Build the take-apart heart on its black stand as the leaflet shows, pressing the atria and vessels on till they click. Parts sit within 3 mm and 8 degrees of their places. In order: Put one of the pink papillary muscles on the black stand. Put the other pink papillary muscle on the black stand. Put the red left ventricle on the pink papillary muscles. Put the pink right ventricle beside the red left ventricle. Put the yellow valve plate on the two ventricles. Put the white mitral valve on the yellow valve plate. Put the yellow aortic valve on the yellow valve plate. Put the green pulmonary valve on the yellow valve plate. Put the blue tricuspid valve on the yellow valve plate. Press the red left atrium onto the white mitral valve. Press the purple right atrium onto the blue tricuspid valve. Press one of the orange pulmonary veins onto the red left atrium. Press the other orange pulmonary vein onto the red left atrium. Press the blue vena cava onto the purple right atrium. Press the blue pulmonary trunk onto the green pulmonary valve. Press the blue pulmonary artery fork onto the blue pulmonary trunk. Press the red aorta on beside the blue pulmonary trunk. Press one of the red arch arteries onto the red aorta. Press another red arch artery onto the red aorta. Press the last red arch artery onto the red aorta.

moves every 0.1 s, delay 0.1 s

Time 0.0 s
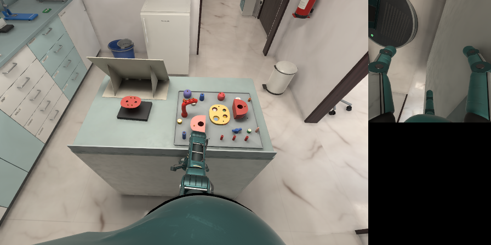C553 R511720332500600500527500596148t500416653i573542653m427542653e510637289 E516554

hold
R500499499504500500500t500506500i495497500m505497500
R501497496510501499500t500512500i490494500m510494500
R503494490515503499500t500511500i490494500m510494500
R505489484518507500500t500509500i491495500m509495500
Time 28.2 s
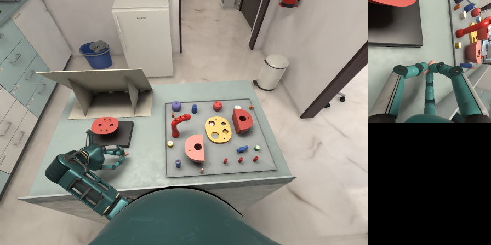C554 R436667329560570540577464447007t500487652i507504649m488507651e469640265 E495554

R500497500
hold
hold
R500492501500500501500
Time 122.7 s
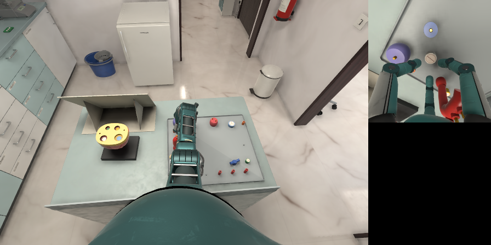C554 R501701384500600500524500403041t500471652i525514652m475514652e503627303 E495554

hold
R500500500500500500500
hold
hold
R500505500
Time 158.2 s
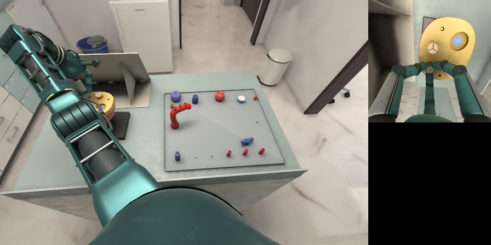C554 R409618369502600499462500407015t500485652i514508652m486508651e444581307 E495554

R500503500
R500503500
hold
R500500500500500499500
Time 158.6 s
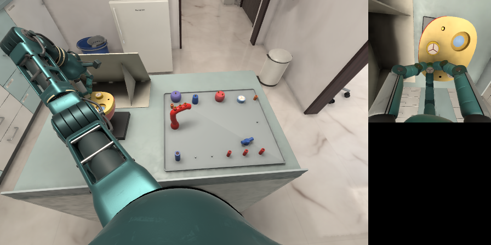C554 R409619369502600499462500407015t500485652i514508652m486508651e444582307 E495554

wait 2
Rt500513493i482491490m518491489
Rt500505498i494497497m506497497
Rt500499500i501500500m499500500
Rt500499500
Rt500498500i501501500m499501500
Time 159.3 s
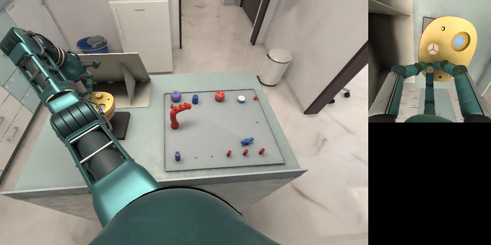C554 R409619369503600499462500407018t500484652i515509652m485509652e444581307 E495554

Ri502501500m499501500
Rt500495500i504502500m496502500
Rt500495500i504502500m496503500
Rt500495500
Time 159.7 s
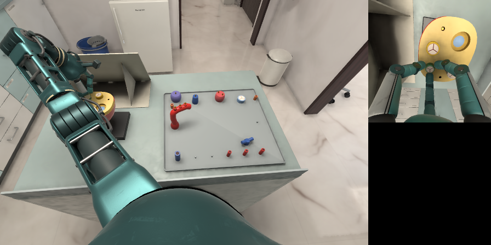C554 R409619369503600499462500407025t500480652i518511652m482510652e444581307 E495554

hold
hold
hold
R500493500
R500484500t500497500i503502500m497502500
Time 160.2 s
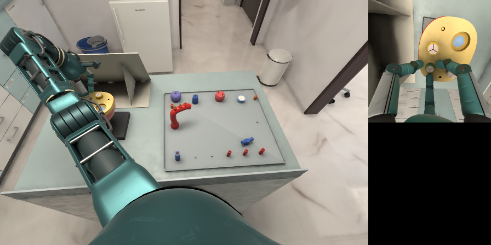C554 R409619369503600499462500407031t500476652i520512652m479512652e444581307 E495554

R501473501t500492500i508504500m493504500
R503465502
R509457506t500495500
R515452512500501500500
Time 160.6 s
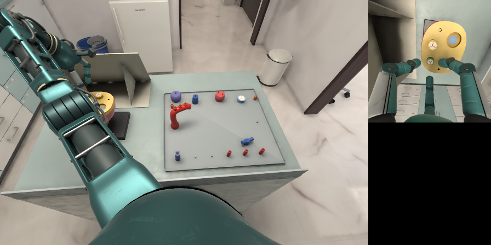C554 R410607370503600499462500407045t500469652i527516652m473515652e443575308 E495554

R526452519500502500500
R536455525501502500500
R545464528501502500500
R550472530501503500500
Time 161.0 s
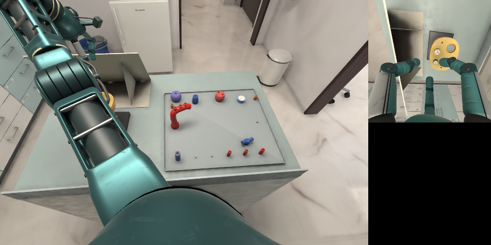C554 R422588378503600500460501408048t500468652i528516652m472516652e448559313 E495554

R554481531501503500500
R555485530502503500500
R557492528502504500500
R559496527502504500500
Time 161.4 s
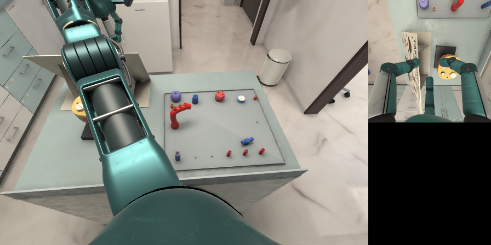C554 R444580391503600502456503410048t500468652i528516652m472516652e460552320 E495554

R561501525501503500500
R561503523501503499500
R561507520501503499500
R562509517502503500500
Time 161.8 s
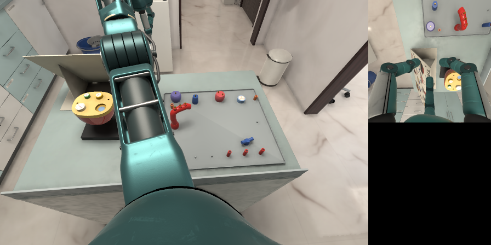C554 R469581401503600503452504413048t500468652i528516652m472516652e474552326 E495554

R562512514502503500500
R562513512502503500500
R562516510501503500500
R563519507501503500500
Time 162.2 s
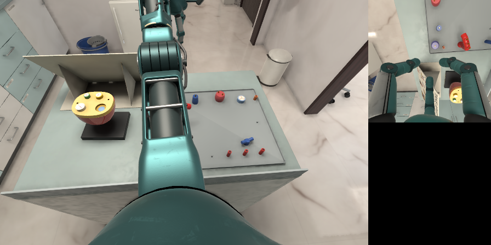C554 R496586407503600505448506415048t500468652i528516652m472516652e489559330 E495554

R561521503501503499500
R560523501502503499500
R559525499502503500500
R558528497501503500500
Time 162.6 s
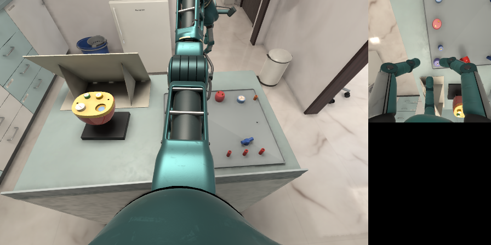C554 R521595408504600507444508417048t500468652i528516652m472516652e504567331 E495554

R557531494501503500500
R556534492501503500500
R552536491502503500500
R550540490
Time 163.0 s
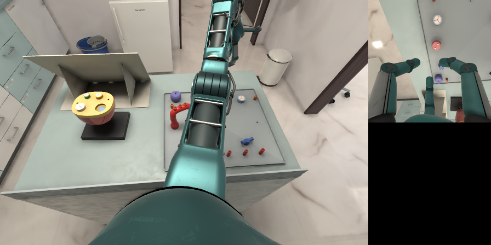C554 R542606407504600507441508419048t500468652i528516652m472516652e518577329 E495554

R546545489501502500500
R541547489501502500500
R534549489501502499500
R527549491501502499500
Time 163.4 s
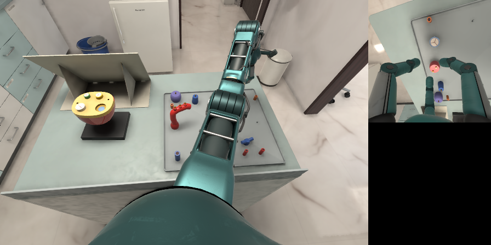C554 R564627402504600509439509422048t500468652i528516652m472516652e528587323 E495554

R518545494
R511539496
R505531498
R503524499
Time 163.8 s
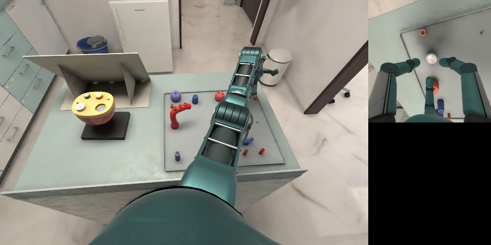C554 R571645399504599509438510423048t500468652i528516652m472516652e531594320 E495554

R501513500
hold
hold
hold
R499504500
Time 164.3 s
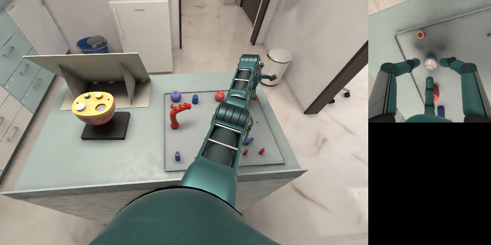C554 R571650399505599510437510423048t500468652i528516652m472516652e532595319 E495554

R499508500
R500510499
R500510500
R500510500500501500500
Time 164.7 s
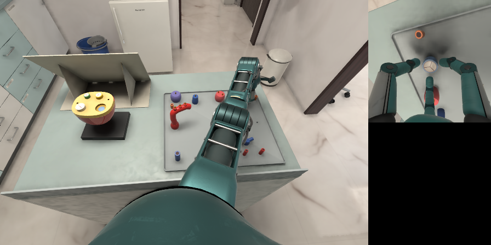C554 R571653399505599509438510423048t500468652i528516652m472516652e532595319 E495554

R500507500
R500504500
hold
hold
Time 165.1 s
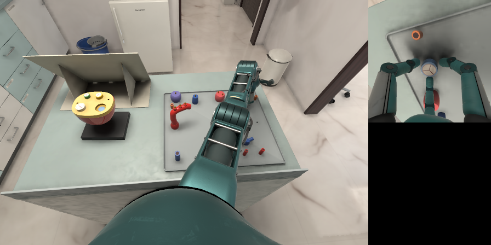C554 R571656399505599509437510423048t500468652i528516652m472516652e532594319 E495554

Rt500502500i498499500m502499500
Rt500508500i493496500m507496500
Rt500511500i490494500m510494500
Rt500511500i490494500m510494500
Rt500503500i497498500m502499500
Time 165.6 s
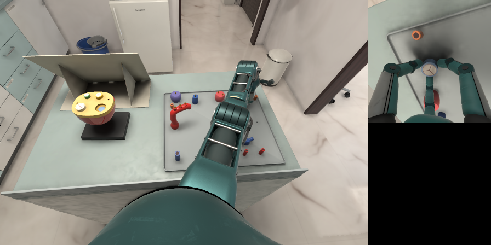C554 R571656399505599509437510423036t500475652i523513653m477513652e532594319 E495554

Rt500507496i490494495m509495495
Rt500514492i481489489m518489489
Rt500519490i475486485m524486485
hold
